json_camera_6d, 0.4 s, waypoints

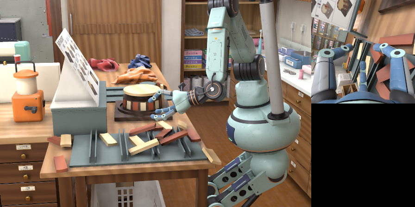R -3 22 1637, -90 27 34, 35 92 19, 56, tips 0 -36 146, 31 18 146, -31 18 147. Base. Camera 633, 0 -95 -30
{"arm": {"position": [-0.003, 0.022, 1.637], "rotation": [0.257, -0.285, 0.923, 0.346, 0.919, 0.187], "gripper": 0.056, "thumb": [0.000, -0.036, 0.146], "index": [0.031, 0.018, 0.146], "middle": [-0.031, 0.018, 0.147]}, "base": [0.000, 0.000, 0.000]}

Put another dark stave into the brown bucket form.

{"arm": {"position": [-0.004, 0.038, 1.633], "rotation": [0.127, -0.279, 0.952, 0.325, 0.918, 0.226], "gripper": 0.056, "thumb": [0.000, -0.036, 0.146], "index": [0.031, 0.018, 0.146], "middle": [-0.031, 0.018, 0.146]}, "base": [0.000, 0.000, 0.000]}
